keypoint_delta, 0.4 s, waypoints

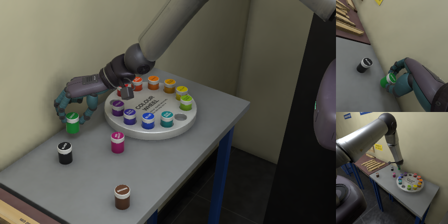R -208 686 965, -30 95 3, -94 -29 -16, 28, tips 15 25 124, 24 68 125, 6 69 125, -10 41 59, -21 40 53. Camera 1612, 3 56 83, 100 -5 0

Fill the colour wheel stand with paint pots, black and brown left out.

R597456523489496502515504513t501514496i499493498m500494498r500501498l500501498
